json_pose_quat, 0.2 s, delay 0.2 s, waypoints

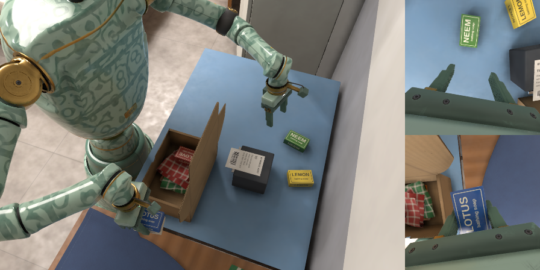R 416 -260 139, 27 10 -96, 34 -94 0, 51. L 548 280 109, 19 -3 -98, -14 -99 0, 72. Base. Camera 728 -474 1063, -30 48 -83, 84 54 0
{"right": {"position": [0.416, -0.260, 0.139], "rotation": [0.024, -0.974, -0.173, -0.143], "gripper": 0.051}, "left": {"position": [0.548, 0.280, 0.109], "rotation": [0.008, 0.993, -0.068, 0.097], "gripper": 0.072}, "base": [0.000, 0.000, 0.000]}

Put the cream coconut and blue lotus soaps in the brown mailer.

{"right": {"position": [0.415, -0.189, 0.138], "rotation": [0.025, -0.974, -0.170, -0.144], "gripper": 0.046}, "left": {"position": [0.586, 0.287, 0.102], "rotation": [0.004, 0.995, -0.020, 0.101]}, "base": [0.001, 0.000, 0.000]}
